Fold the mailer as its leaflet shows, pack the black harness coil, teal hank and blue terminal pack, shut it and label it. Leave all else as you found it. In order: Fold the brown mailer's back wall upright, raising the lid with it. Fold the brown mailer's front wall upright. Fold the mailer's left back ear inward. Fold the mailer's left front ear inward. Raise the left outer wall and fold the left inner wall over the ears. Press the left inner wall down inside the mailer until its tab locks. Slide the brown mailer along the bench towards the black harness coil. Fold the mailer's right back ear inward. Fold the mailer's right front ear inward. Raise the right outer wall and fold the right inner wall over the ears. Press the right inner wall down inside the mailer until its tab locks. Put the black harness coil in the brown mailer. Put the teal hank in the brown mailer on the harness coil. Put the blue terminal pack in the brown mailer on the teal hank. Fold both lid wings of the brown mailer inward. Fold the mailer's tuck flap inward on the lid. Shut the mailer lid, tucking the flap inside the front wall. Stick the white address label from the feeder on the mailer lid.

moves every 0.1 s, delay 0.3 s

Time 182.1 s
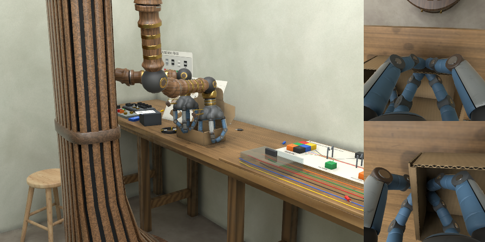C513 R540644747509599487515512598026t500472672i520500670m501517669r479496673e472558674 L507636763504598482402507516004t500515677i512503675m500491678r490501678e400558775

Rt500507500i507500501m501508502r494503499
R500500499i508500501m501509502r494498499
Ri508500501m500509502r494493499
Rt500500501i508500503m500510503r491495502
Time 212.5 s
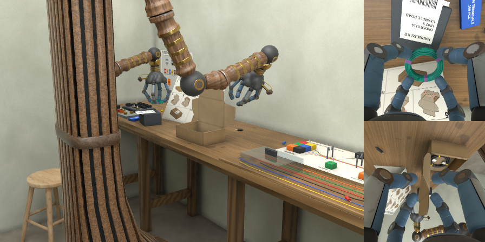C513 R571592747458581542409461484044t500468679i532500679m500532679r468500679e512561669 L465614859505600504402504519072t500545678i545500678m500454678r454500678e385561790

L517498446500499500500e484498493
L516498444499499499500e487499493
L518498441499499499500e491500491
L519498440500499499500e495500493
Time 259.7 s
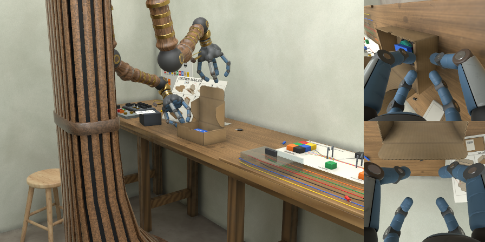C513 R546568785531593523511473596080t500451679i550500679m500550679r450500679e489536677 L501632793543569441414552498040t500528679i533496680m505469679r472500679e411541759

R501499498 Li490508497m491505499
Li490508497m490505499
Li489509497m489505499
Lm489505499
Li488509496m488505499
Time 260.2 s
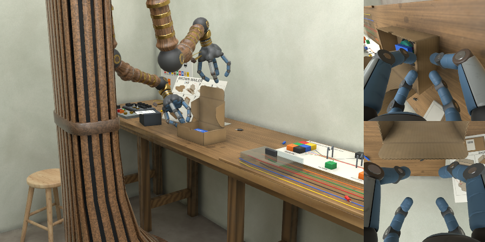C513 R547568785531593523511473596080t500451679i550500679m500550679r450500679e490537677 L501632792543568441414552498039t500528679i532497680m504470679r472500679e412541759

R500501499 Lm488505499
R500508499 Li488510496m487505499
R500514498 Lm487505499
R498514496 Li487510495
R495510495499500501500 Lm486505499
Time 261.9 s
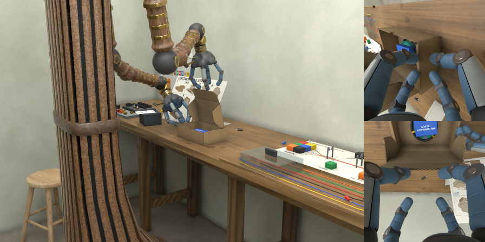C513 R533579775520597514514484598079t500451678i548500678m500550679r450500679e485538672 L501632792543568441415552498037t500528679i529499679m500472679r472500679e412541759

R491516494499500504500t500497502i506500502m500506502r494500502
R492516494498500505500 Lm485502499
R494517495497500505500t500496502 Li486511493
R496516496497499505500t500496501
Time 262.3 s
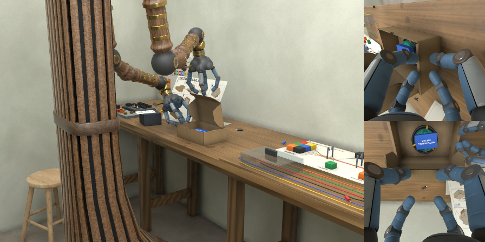C513 R529586771515598510515488598069t500454678i542500677m500542677r458500677e483539670 L501631792543568441415552498036t500528679i529500679m501473678r472500679e411541759

R498510497i502500500 Lm484501499
Ri502500500r499500500
R500501499
hold
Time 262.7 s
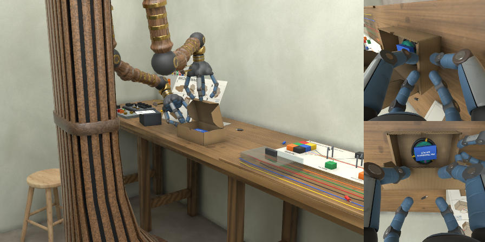C513 R526592770507600505515494599080t500450679i549500679m500549679r451500679e484539671 L501632792543568441415552498036t500528679i529500679m501473678r472500679e411541759

R500502500500500501500 Lm484501500
R500508500498500503500t500499500
R501515500497500504500 Lm484500500
R501518501496500505500
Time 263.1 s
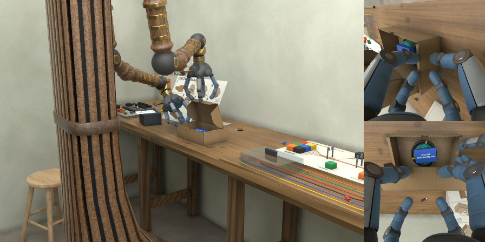C513 R526592769507600505515494599081t500449679i550500679m500549679r450500679e484539671 L501632792543568441415552498036t500528679i528500679m500473678r472500679e412541759

R502518501496500506500t500501500i499500500
R503517502496500506500
R503517502496500505500 Lm484500501
R501516500497500504500t500501500i499501501 Lm484499501
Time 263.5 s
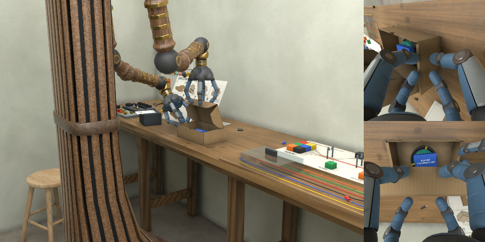C513 R526600770497600498515502599081t500449679i550499678m500549679r450500679e487537675 L501631792543568441415552498036t500528679i528500679m500473678r472500679e411541759

R499515498
R495514495502500497500
R491511493505500493500i498502500 Lm483498501
R493506495
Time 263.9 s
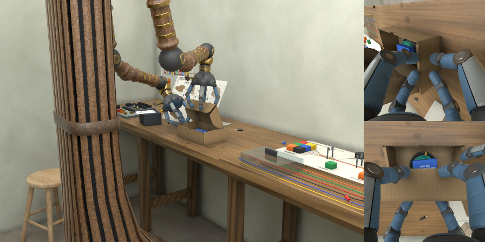C513 R526606770491599494515507599080t500450679i551499679m500549679r450500679e491536678 L501631792543568441415552498036t500528679i529500679m500473678r472500679e411541759

hold
R500501500500500499500
Rr502498500 Lm483497501
R500501500t500500499i497503499m502499500
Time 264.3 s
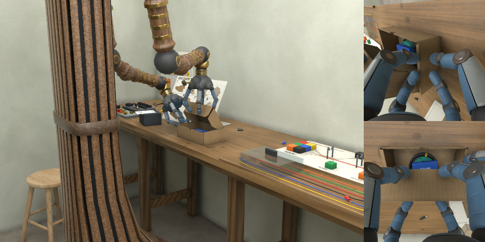C513 R524609768497600499515502599081t500450679i551499679m499551679r449501679e486538673 L501631792543568441415552498036t500528679i528500679m500473678r472500679e411541759

hold
R499502499501500499500
R496506497503500496500r502498499
R492510494505501493500i496503499m502498499 Li485512494m483496502
R490513493506501492500
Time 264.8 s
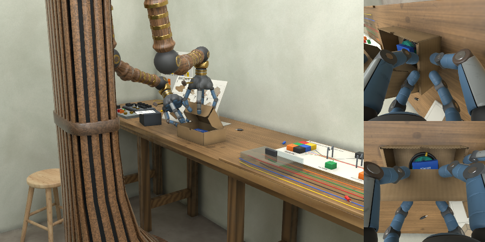C513 R524609768498600499515501599081t500450678i551499679m499550679r450501679e486538673 L501631792543568441415552498036t500528679i528500679m500473678r472500679e411541759

R489516492505500492500
R489519491505500493500r506496500 Li486512493
R488522490505500494500m507494500r508494500
R487524489504500494500i500501500m507492500r510492499 Lm483495502
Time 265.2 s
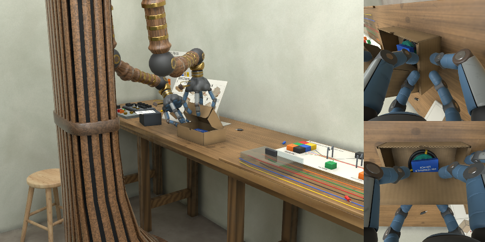C513 R522611767511599509515490598084t500450678i548501678m496554679r445504679e478540664 L501631792543568441415552498036t500528679i528500679m500473679r472500679e411541759

R487525489502500495500m508489500r513492499
R488522490i501499500m513486499r516490498
Ri502498501m515484499r519488498 Lm483494502
Rm518482498r519488498
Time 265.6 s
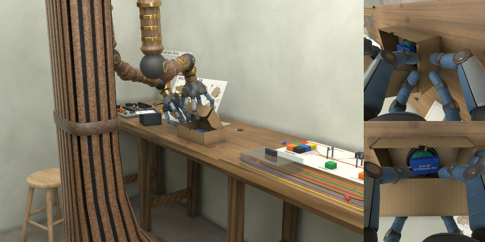C513 R521615766524595518513478597089t500450678i548502678m491558679r441509679e471541655 L501631792543568441415552498036t500528679i528500679m500473679r472500679e411541759

Rm519481497r517487497 Li489510495
R494512496497499503500t500495501i506500500m520485497r511486497 Li490510495
R496508498498501501500t500491501i509500500m521489497r507486497
R499503499500504499500t500491501m521490497r506485497 Li490510496
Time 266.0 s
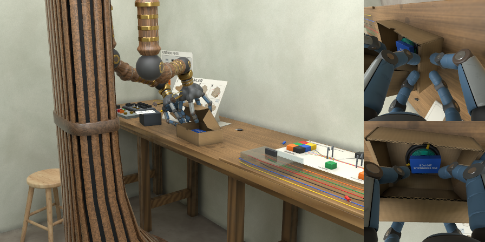C513 R520616765526594519514476596089t500449678i549500679m491558680r446505680e470542653 L501632791543568441415552499037t500528679i526501678m500472679r472500679e411541759

R501498501501505497500t500494500m518492498r504485498 Li491510496m482495501
R502493503500504498500m517493498r502487498
R502489504499503500500m513495498r500491499 Li492509497
R503486503498501502500t500502500m510497498r499493499
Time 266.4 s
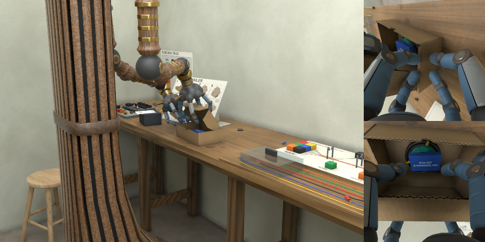C513 R522616766531593520519473594095t500439679i557500679m500554679r448499678e469542653 L501632792543568441415552499037t500528679i526501678m501472679r472500679e411542759

R504485503497500505500m504499498r498496499 Li493509497m484499499
R505485504496500506500t500503500m500501499r496506501 Li493509497m485501499
R507486504496500507500t500503500m498502500r495510502 Lm487504498
R508486504495500508500m497503501r495511502 Li493508498m488506498
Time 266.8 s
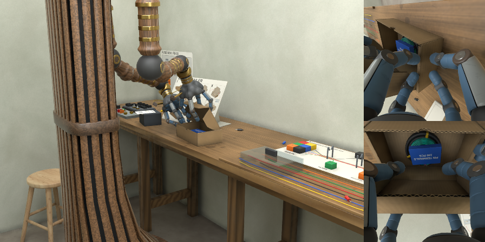C513 R523611767532593518523474594093t500438679i558500679m513552678r448487677e471542656 L501632792543568441415552498043t500528679i526501678m497466681r472500679e411541759

R509487504495500509500m496503501r497507501 Lm489507498
R509487505495499509500m492504501 Li494508498m489508497
R510487505495500509500m492504501 L499510498m490509496
R510488505495500509500m494503501 Li493506497m490510496
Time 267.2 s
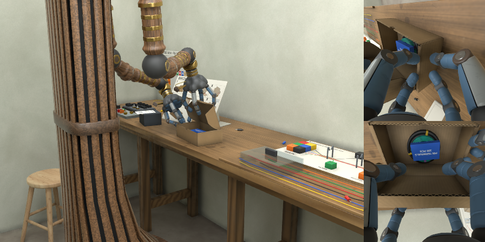C513 R526604769519597511526484595093t500442679i558500679m509555678r442499679e478541664 L501632792543568441415552498044t500528679i527501678m497465681r472500679e411541759

R510489505494500509500 Lm490510497
R509490505495500508500 Li493504497m490511496
R505494503m499500500 Li493503497m490512496
R501498500499500502500 Lm490513496
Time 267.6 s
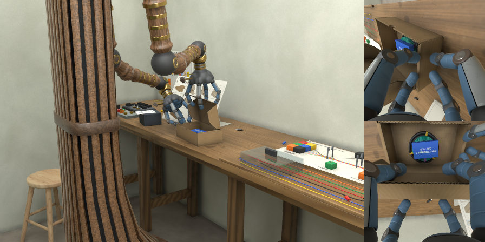C513 R530600771508600505527493596097t500442679i558500679m501558679r442500679e486538673 L502632792544568442415553498042t500528679i528503679m498467680r472500679e411541759

Li493502497m490514495
Li493501497m491515495
Lm491516494
Li494500497m491517494
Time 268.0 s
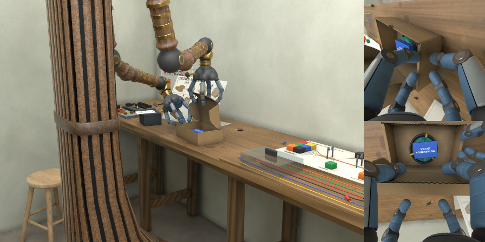C513 R532597772501600501527499596097t500442679i558500679m500558679r442500679e489537676 L502632792544569442415553498042t500528679i528503679m499467680r472500679e411541759

R500501500 Lm492518494
Li493499497m492519493
Lm492519493
Lm492520492
Li493499498m492521492
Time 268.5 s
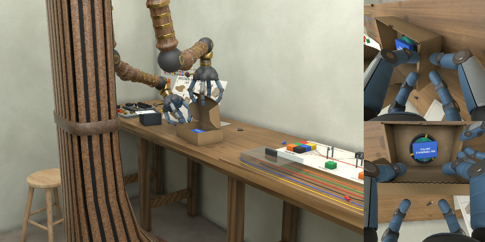C513 R532598772501600501527499596097t500442679i558500679m500558679r442500679e489537676 L502632792544569442415553498042t500528679i528502679m499467681r472500679e410541759

Lm492522491
R497499497 Li494499498
R492498495500501500500 Lm492523490
R490493494500502500500 L496507496
R492488494 L496504496i496499498m492524490
R494484495500501499500 L496500497m492524489
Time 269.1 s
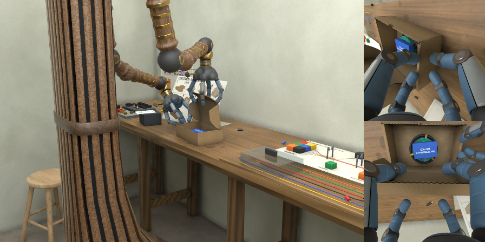C513 R531598772501600501527499596097t500442679i558500679m500558679r442500679e488537675 L502632793545568442415553498041t500528679i527500679m500468680r472500679e410541759

R495480496501501498500 L495496497501501503500i498500499
R496476498502500496500 L496495499501504503500i503500501m494519490
R497474498503500494500 L498496502500507502500i505500502m495510494
R501477500504500493500 L500498504500508501500m497503498
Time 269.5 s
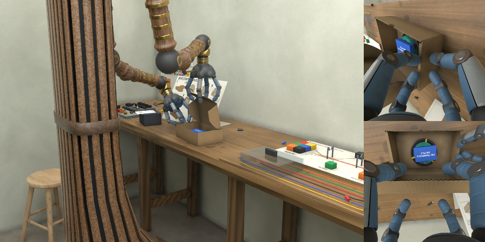C513 R528592770503600502530498595097t500442679i558500679m500558679r442500679e486538673 L502631792543569442415552498031t500528679i523499677m498478677r472500679e409542758

R507483502504500493500 L500499504500509501500m503490505
R513490505504500493500 L500498502501507501500m506483508
R518497509504500492500 Lm506484507
R515500507503500493500 Lm504489505
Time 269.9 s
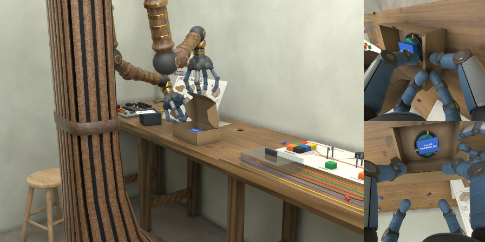C513 R528581770512599507529490595097t500442679i559500679m500558679r442500679e484539671 L500630793537570439414551507019t500528679i527500679m493490670r472500679e416541761

Lm503492503
hold
Lm502496501
hold
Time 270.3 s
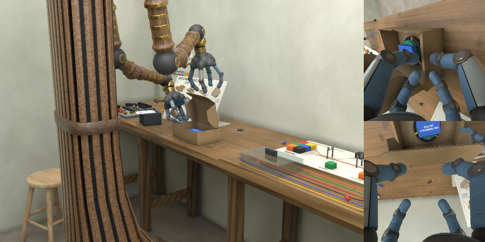C513 R535580774522597511528483595097t500442679i559500679m500558679r442500679e484539671 L500629794533571437414550511036t500528679i528500679m500473679r472500679e417541761

R500500499
L500500498
Lm500499500
L500500498
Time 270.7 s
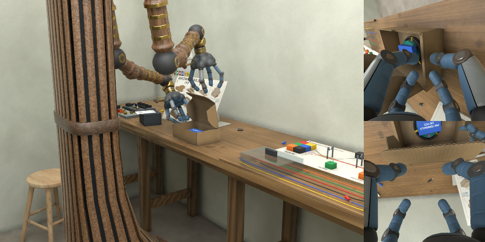C513 R535580774522597511528483595097t500442679i559500679m500558679r442500679e484539671 L500629794533571437414550511039t500528679i528500679m501470679r472500679e417541761

Lm499501500
hold
Lm499501500
hold
R498499499501499500500t500504500i496500500m500496500r504500500 L499499498m499501500
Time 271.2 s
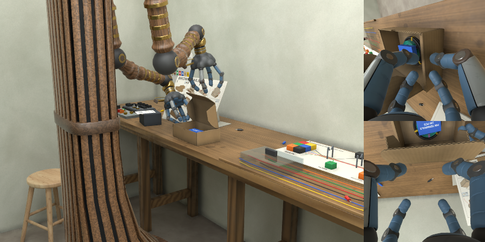C513 R535580774522597511528483595097t500442679i559500679m500558679r442500679e484539671 L500629794533571437414550511039t500528679i528500679m501470679r472500679e417541761

R491499499501497500500t500506500i495500500m500495500r506500500 L494500498500498500500
R485499500500495499500t500506500i494500500m500495500 L489500499500496500500
R483499500500495499500t500505500i494500500m500495500r505500500 L488499499500495500500
R486501500501496499500t500504499i496500499m500496499r504500499 L489500498500495500500
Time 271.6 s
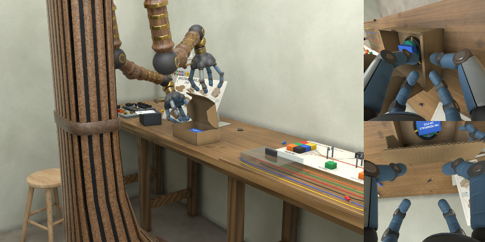C513 R534580774522597512526482595093t500444679i557500679m500556679r444500679e483539670 L500629794534571438414550511038t500528679i528500679m500471679r472500679e416541761

R492503500t500508497i490500497m500489497r511500497 L493503498
R498504499500499500500t500502499i497500499m500498499r502500499 L496506499500499500500
R501503499t500498501i501500501m500501501r498500501 L499508499
L500508499m501500500
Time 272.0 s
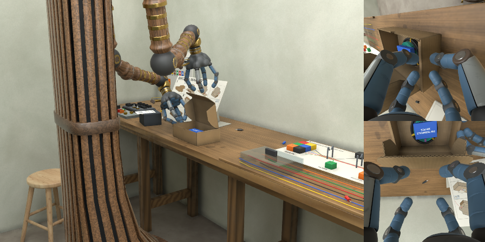C513 R527580775522597514520482596080t500451679i550500679m500550678r450500679e481539669 L495630794537571440414550505037t500528679i528500679m499471679r472500679e410541759

L499506498m498501500
Li499501500
hold
Li498502500m495503499
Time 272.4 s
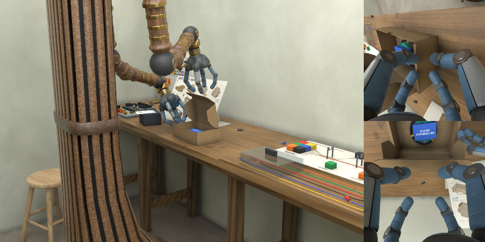C513 R528581775522597514519482596079t500450679i549500679m500549679r451500679e481539669 L495632794539570440414551504039t500528679i529498679m503470679r472500679e411541760

Li498503500
Lm494503499
R500499498 Lm494504499
Lm493504499
Li498504500
hold
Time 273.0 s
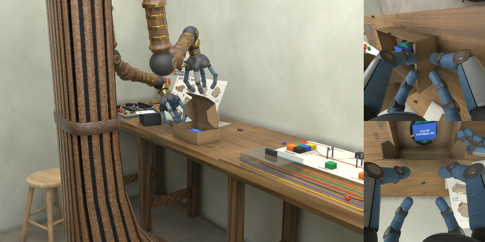C513 R528581775522597514519482596080t500450679i549500679m500549679r451500679e481539669 L495632794539569439414551504038t500528679i528499679m502471679r472500679e411541760

Lm492505499
Li498504499
R497503497500500501500 L499506497501499502500
R493509494499500503500 L499506497500499504500i498504499m491505499
R491514492497500505500 L499506497499500505500
R491515491496500506500 L499506496499500504500
R491515492496500506500 L499506496500500504500m489505499
R492516494495500507500 Li501498501
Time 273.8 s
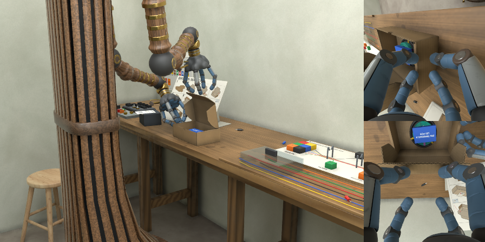C513 R525584773519597513520484597080t500450679i549500679m500549679r451500679e481540668 L495632794538569439413550503038t500528679i528501679m503471679r472500679e413541760

R493517495495500507500 Li501497501
R495517496496500507500 Lm488505499
R497518497496500508500 Lm487506499
R500519498495500508500 Lm487506498
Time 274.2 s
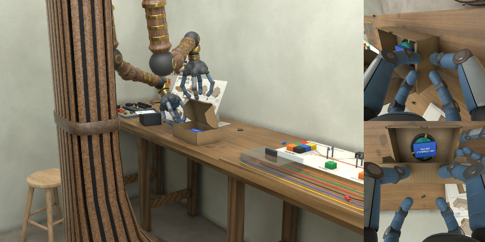C513 R521591771509599505521493597080t500450679i549500679m500549679r451500679e482539670 L495632794537569438413549502038t500528679i528502679m503471679r472500679e413541760

R502519500495500507500 Lm486506498
R503520500495500507500 Lm486506498
R500519498497500505500 Lm485506498
R495517495500500500500i500502500
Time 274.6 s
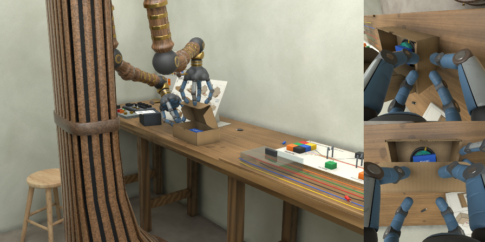C513 R520601770496600497521503598080t500450679i550499679m500549679r451500679e486538674 L495632794537569438413549502038t500528679i528500679m502471679r472500679e413541760

R491515493503500495500i499502500 Lm484506498
R488514491506500491500
R490510492506500492500 Lm484506498
R495505496i498502500 Lm484506498
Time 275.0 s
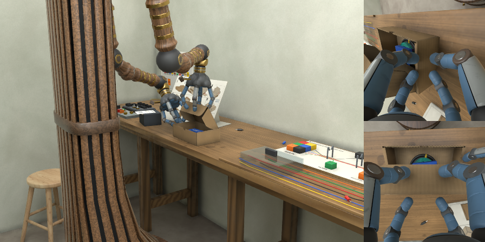C513 R519608769493600495521506598080t500450679i551499679m500549679r451500679e486538674 L495632794537569438413549502037t500528679i528500679m502471679r472500679e413541760

R499502499 Lm484506498
Ri497502500r501498500
Rm502499500
Rr501498500
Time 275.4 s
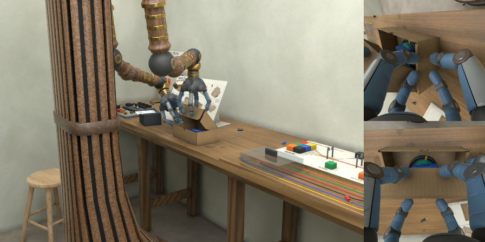C513 R516611767501600501521499598081t500450679i551499679m499551679r449501679e481540668 L495631794537569438413549502038t500528679i528500679m501471679r472500679e413541760

Ri497503499 Lm483507498
R497505497502500496500m502499500
R493512494506500491500t500501500i496503499r502498500
R490516492508500489500
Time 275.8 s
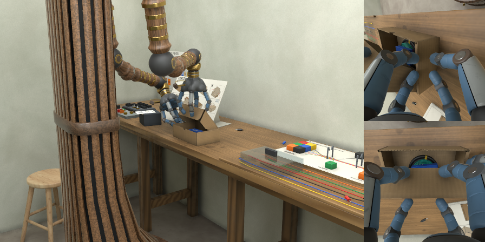C513 R516611767501600501521499598081t500450679i551499679m499550679r450501679e481540668 L495631794537569438413549502038t500528679i528500679m501471679r472500679e413541760

R489517492508500488500r502498500 Lm482506498
R492513494506500491500i496502499
Rt500501499m501498500
Lm483507497
